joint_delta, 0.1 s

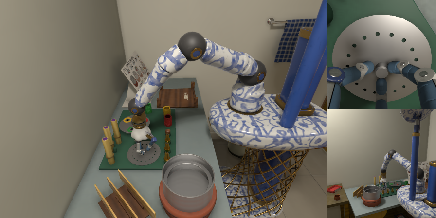R joints -27 57 -19 90 26 37 -23, 556 120 33, 0 0 -100, 95 31 0, 24, tips 0 -22 147, 17 9 147, -17 10 147. Torso joints 569. Camera 396 782 692, 6 -84 -54, -100 -4 -5

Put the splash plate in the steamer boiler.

R501502502501501496499493t500505500i498498499m504497500
